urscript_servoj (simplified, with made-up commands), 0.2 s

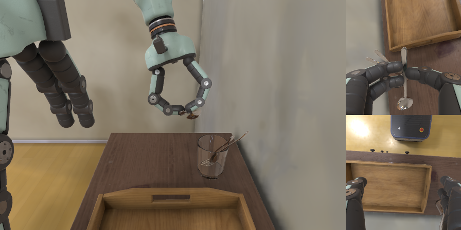R joints -20 29 6 103 -44 70 -69, 528 -65 266, 0 0 -100, 0 100 0, 152, tips 0 -92 177, 15 90 178, -15 90 178. L joints 18 38 20 93 -19 39 -19, 705 185 189, 29 -42 -86, -94 6 -34, 2, tips 0 15 159, 15 -10 160, -15 -9 159. Torso joints 542. Camera 664 -271 423, 2 88 -47, 100 -1 1
right: servoj([-0.3540, 0.4982, 0.1056, 1.8003, -0.7631, 1.2284, -1.2068])
right: rq_move(0)
right: set_thumb([0.000, -0.092, 0.177])
right: set_index([0.015, 0.090, 0.178])
right: set_middle([-0.015, 0.090, 0.178])
left: servoj([0.3139, 0.6649, 0.3410, 1.6288, -0.3343, 0.6885, -0.3241])
left: rq_move(252)
left: set_thumb([0.000, 0.015, 0.159])
left: set_index([0.015, -0.010, 0.160])
left: set_middle([-0.015, -0.009, 0.159])
set_torso([0.542])

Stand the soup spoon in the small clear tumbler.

right: servoj([-0.3546, 0.4988, 0.1054, 1.7995, -0.7636, 1.2297, -1.2068])
left: servoj([0.3862, 0.7059, 0.4118, 1.5473, -0.2355, 0.7313, -0.3398])
left: rq_move(255)
left: set_thumb([0.000, 0.012, 0.157])
left: set_index([0.015, -0.008, 0.159])
left: set_middle([-0.015, -0.008, 0.159])
